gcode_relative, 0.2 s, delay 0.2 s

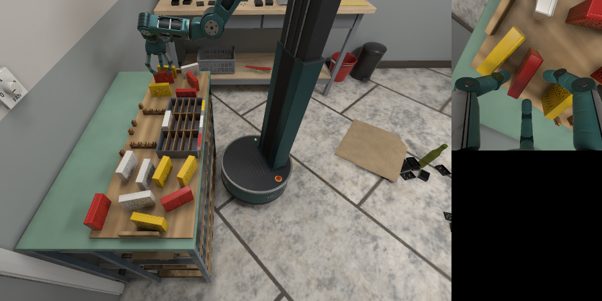R 493 -246 944, 0 0 -100, 15 99 0, 59, tips 0 -38 153, 33 19 152, -32 19 152. Base. Camera 495 778 1505, -19 -59 -78, -95 32 -1

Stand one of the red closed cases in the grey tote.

G91 G1 X0.4 Y-0.2 Z-2.7 A0.1 B0.5 C0.5 S29.4
M100 (thumb) 0.0 6.2 0.1
M100 (index) -4.6 -3.1 0.1
M100 (middle) 4.2 -2.9 0.1
